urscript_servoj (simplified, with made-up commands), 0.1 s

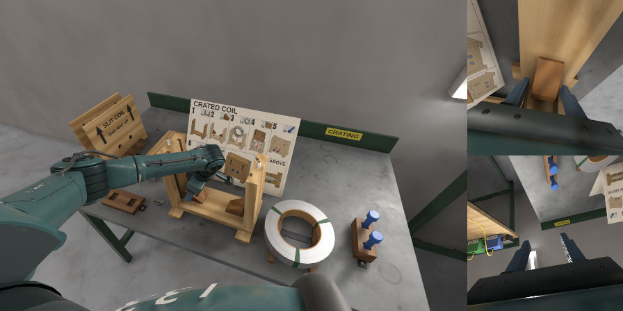R joints 62 86 -59 135 55 -65 56, 451 -327 386, 71 0 -71, 1 100 1, 60. L joints 52 35 -77 72 44 -88 131, 498 313 73, 1 42 -91, -100 2 0, 62. Torso joints 487. Base. Head 19 43. Camera 107 27 679, 69 24 -69, 33 -94 0
right: servoj([1.0824, 1.5014, -1.0253, 2.3535, 0.9611, -1.1342, 0.9796])
right: rq_move(116)
left: servoj([0.9147, 0.6026, -1.3477, 1.2651, 0.7628, -1.5360, 2.2829])
left: rq_move(111)
set_torso([0.487])
set_base([0.000, 0.000, 0.0000])
set_head([0.3349, 0.7569])

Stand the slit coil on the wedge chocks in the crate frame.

left: servoj([0.9619, 0.6178, -1.3556, 1.3470, 0.8003, -1.6111, 2.3099])
set_base([0.000, 0.000, -0.0001])
